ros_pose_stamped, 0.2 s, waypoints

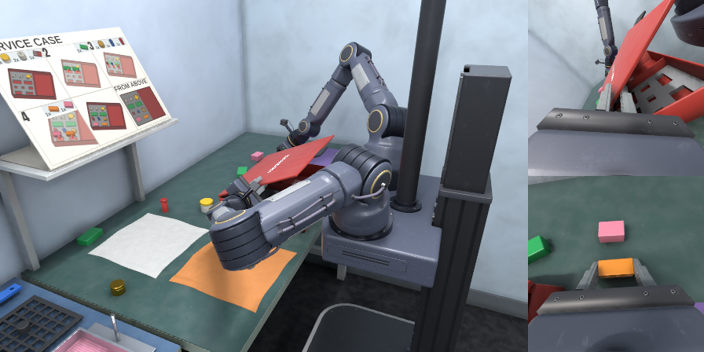R 555 -404 20, 72 -4 -69, -5 -100 0, 60. L 388 60 135, 0 -100 0, -71 0 -71, 16. Base. Camera -101 1014 657, 41 -81 -42, -90 -44 -3
right_pose: {position: {x: 0.5553, y: -0.4038, z: 0.0196}, orientation: {x: 0.920, y: -0.025, z: 0.390, w: 0.011}}
right_gripper: {position: 0.0595}
left_pose: {position: {x: 0.3876, y: 0.0600, z: 0.1350}, orientation: {x: 0.271, y: -0.654, z: 0.652, w: 0.269}}
left_gripper: {position: 0.0155}
base: {forward: 0.0000, left: 0.0000, turn_left: 0.000}

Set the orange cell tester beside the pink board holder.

right_pose: {position: {x: 0.5552, y: -0.4039, z: 0.0191}, orientation: {x: 0.920, y: -0.025, z: 0.391, w: 0.011}}
right_gripper: {position: 0.0816}
left_pose: {position: {x: 0.3878, y: 0.0597, z: 0.1355}, orientation: {x: 0.272, y: -0.654, z: 0.653, w: 0.270}}
left_gripper: {position: 0.0152}
base: {forward: 0.0000, left: -0.0002, turn_left: 0.000}
